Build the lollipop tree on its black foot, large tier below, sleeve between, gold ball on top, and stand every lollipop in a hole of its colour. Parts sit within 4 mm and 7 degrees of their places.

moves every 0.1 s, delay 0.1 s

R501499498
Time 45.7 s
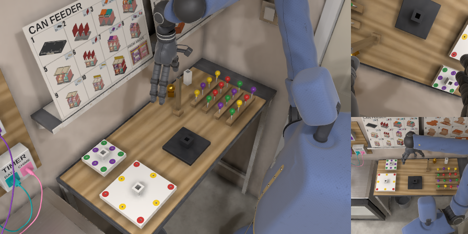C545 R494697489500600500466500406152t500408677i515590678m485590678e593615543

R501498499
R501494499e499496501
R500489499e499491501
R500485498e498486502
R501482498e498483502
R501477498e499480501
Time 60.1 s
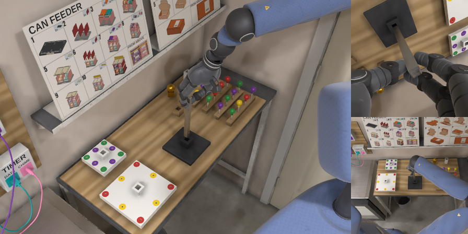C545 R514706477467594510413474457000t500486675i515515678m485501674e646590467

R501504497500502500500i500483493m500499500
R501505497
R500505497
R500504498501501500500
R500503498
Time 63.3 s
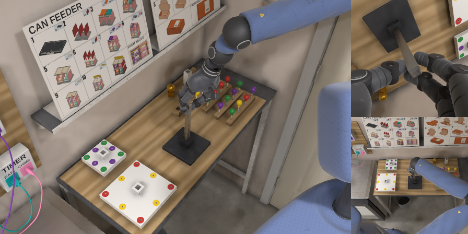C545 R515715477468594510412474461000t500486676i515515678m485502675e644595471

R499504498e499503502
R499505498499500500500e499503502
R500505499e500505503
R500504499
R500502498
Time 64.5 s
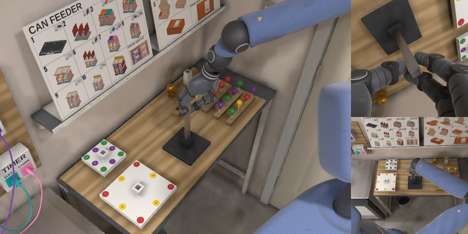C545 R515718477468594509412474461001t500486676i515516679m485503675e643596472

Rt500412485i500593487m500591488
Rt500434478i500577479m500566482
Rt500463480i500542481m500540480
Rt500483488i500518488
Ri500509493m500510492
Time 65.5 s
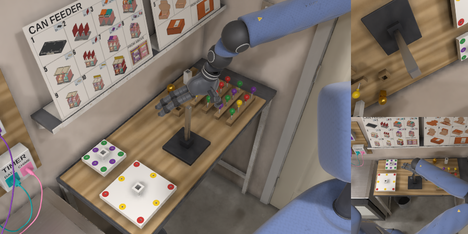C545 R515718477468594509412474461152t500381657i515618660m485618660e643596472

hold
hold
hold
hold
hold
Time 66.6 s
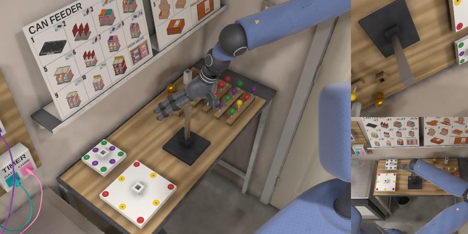C545 R512720473469595509413475458152t500381656i515618660m485618660e638596473

R473521454504490495500e445496497
R472521453504490496500e443499496
R473521453504490496500e444502495
R474521454504490497500e443503492
R474522454504490497500e441505489
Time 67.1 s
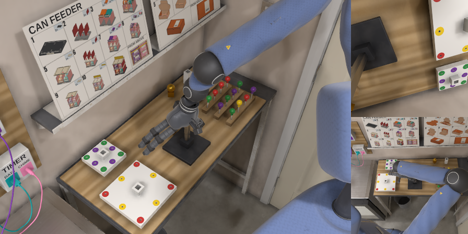C545 R498732450475596511420486442152t500381656i515618660m485618660e608594471

R473521453504490497500e440506486
R473521453504490497500e439507482
R473522453505490497500
R474523455505490497500
R477523459504490498500
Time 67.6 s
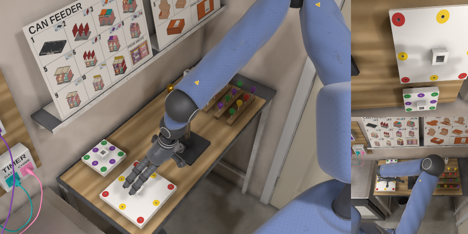C545 R484744427479597515431496427152t500381656i515618660m485618660e575596461

R485522473502493499500e464514487
R493520487
R498511496
hold
R501499499
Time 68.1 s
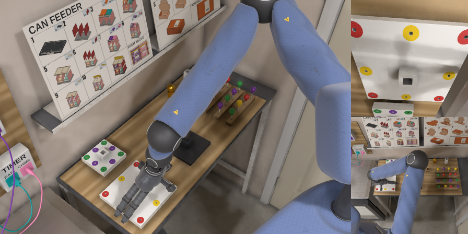C545 R476755415480597516439500421152t500381656i515618660m485618660e557603455

R500499498501500500500
hold
hold
R500499500
hold
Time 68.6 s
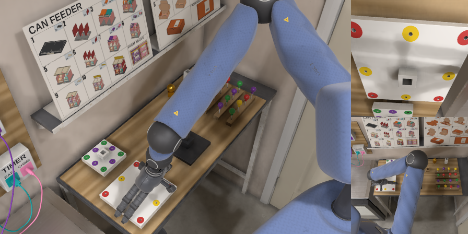C545 R476755414479596517439501421152t500381656i515618660m485618660e556602454

R501499500
R501499500
hold
hold
hold
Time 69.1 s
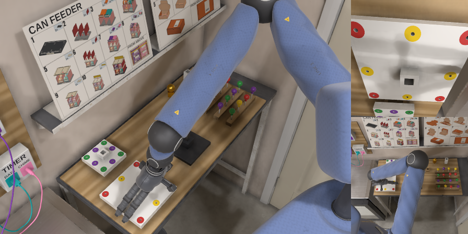C545 R477755415479596517439501421152t500381656i515618660m485618660e557602455

R499508499t500501501i500499501m500499501
R499517499t500505504i500496503m500496503
R499520499t500502501i500499501m500498501
R499517498501500500500t500505504i500496503m500496503
R500509498t500509506i500492505m500493505e494506499
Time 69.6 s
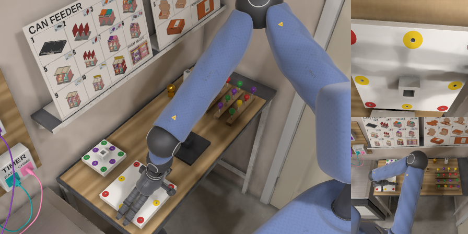C545 R477762415480596517439501421152t500384659i515616662m485615662e554607456

Rt500511507i500491506m500491506
Rt500495497i500504497m500503497
R500499499t500493496i500505496m500505496
Rt500492496i500506496
Ri500502498
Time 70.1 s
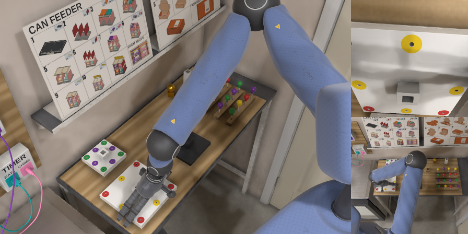C545 R477763415479596518439501421152t500385660i515614663m485614663e552608455

R499500498t500499499m500501499
hold
hold
hold
Rt500504504i500495503m500495503
Rt500512510i500487509m500488509
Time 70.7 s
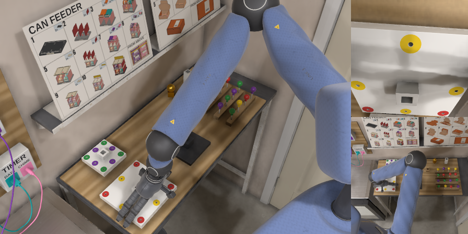C545 R476763415479596518439501421152t500384659i515615662m485614662e552609455

R500499498t500513510m500488509
Rt500507505i500494505m500493505
Rt500502502i500498501m500498501
Rt500512506i500490505m500491504
Rt500523511i500481509m500482508
Rt500532513i500475510m500476509
R500498499m500477509
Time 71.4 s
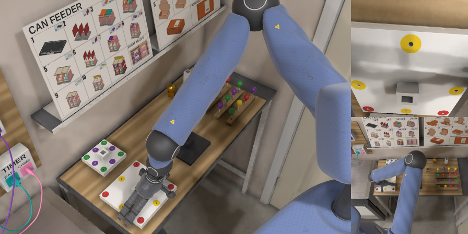C545 R476763415480596518439501421152t500393667i515606668m485604669e552608455

R500490500
R501478501m500478509
R507465509e526476503
R514457517e538470506
R519455524e547470509
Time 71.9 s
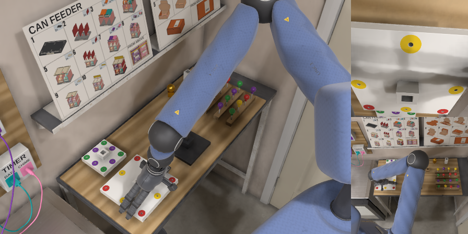C545 R478753417480596518439501421152t500394667i515605668m485603670e557603455

R522458527500500501500e551474510
R521459528e551475508
R521458528e551477506
R521458528501500500500e551479504
R521459528e551481502
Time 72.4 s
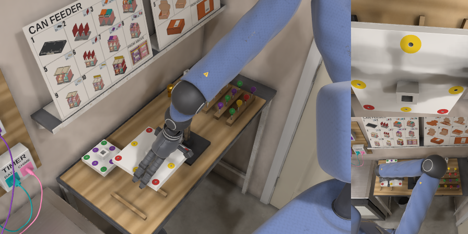C545 R490731432478596517439500421152t500394667i515605668m485603670e584587459

R521459528e551482499
R521459527501501501500e550484498
R521459528e549486497
R522462529501500500500e548488497
R525473533501500500500e547496501
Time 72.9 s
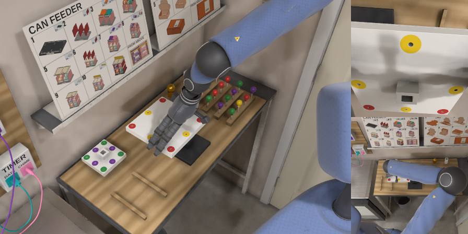C545 R502710448477596518439500421152t500394667i515605668m485603670e612577458

R528484537e546503505
R529499538501500501500e541511510
R527510536e534515512
R521512527
R513508517
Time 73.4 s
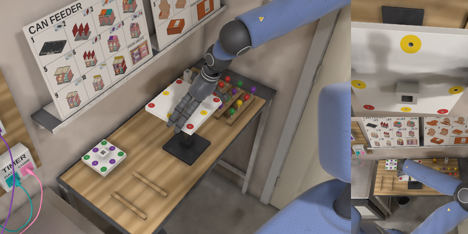C545 R517708467476595518439500421152t500393667i515605668m485603670e635580461

R506503506
R501499500
hold
hold
R500498499501500500500
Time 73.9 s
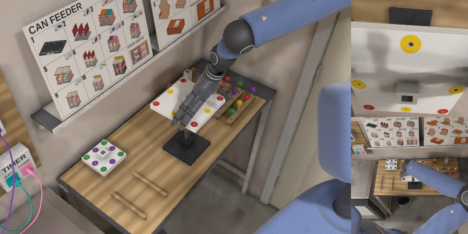C545 R520710470476595519439500421152t500394667i515605668m485603670e639582462

hold
R499499498
R498501497500501499500
R499503497
R499504498
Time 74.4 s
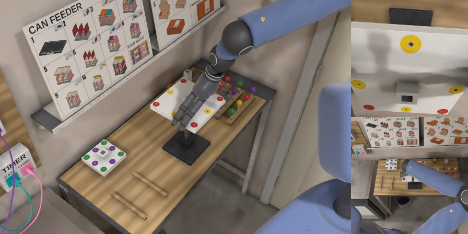C545 R520710470477595519439501421152t500394667i515605668m485603670e637582462

R500504499i500476510
R500503499
R500502498
R499500498500500500500
R499498498
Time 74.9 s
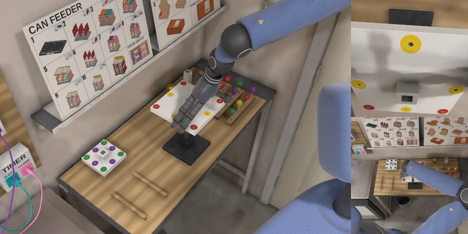C545 R520713470477596519439501421152t500393667i515605668m485603670e636583464

hold
hold
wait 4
R499507498
R499517498e494510508
R500526498e491514511
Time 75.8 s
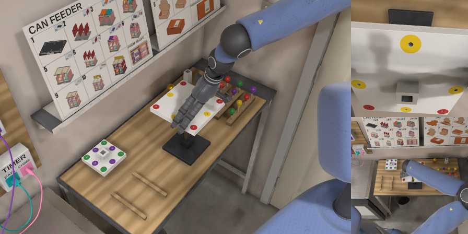C545 R520714470477596519439501421152t500393667i515605668m485603670e636584464

R500530498e491518514
R500532498e491521515
R500532498e490521514
R500532498e490522514
R500532498e491523514
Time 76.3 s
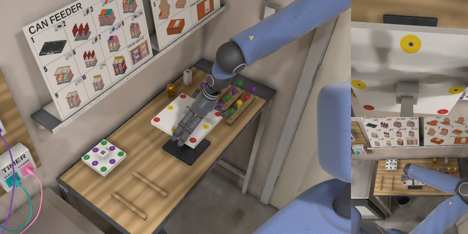C545 R520731470478596519438501421152t500393667i515605668m485603670e630592471

R500532498e491523514
R500532498m500479509e491524514
R499530498e492523513
R499527498e493522512
R500519498e496517509
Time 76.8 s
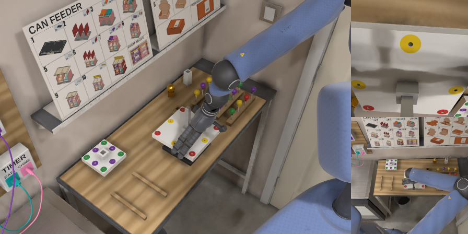C545 R520749470478596519438502421152t500393667i515604668m485603670e623603477

R500511498e500512506
Re502506503
R499499497
hold
hold
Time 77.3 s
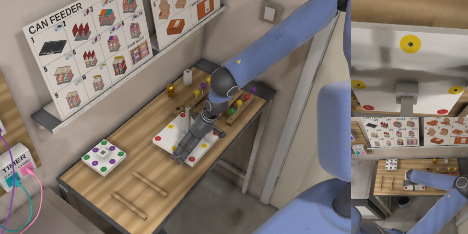C545 R520755470478596519438501421152t500393667i515604669m485603670e621608480

R499498499
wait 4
Rt500531513m500480508
hold
hold
hold
R500499499t500520510i500485508m500488506
Rt500504502i500496502m500497501
Rt500499499i500501499m500501499
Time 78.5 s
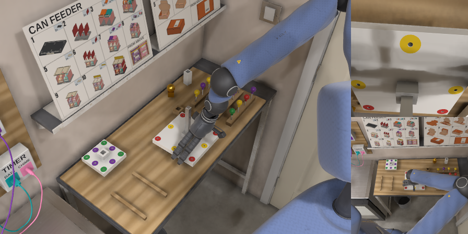C545 R520755470478596519438501421152t500393667i515604668m485603670e621608480

Rt500498498i500502498m500502498
Rt500497498i500503498m500503498
Rt500495496i500505497m500507495
Rt500494495i500508496m500508495
Ri500505497m500507496
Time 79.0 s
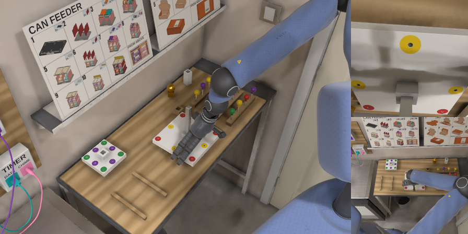C545 R520755470477596519439501421152t500388663i515609666m485608667e622608480

Ri500503498
Rm500502499
R499497498
R500490496
R502481495
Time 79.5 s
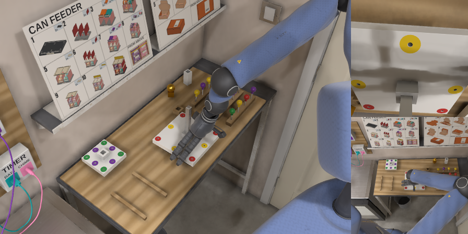C545 R520755470477596519439501421152t500384660i515614662m485615662e622608480

R504473494
R505471494e514482490
R503476495e510484491
R501483497
hold
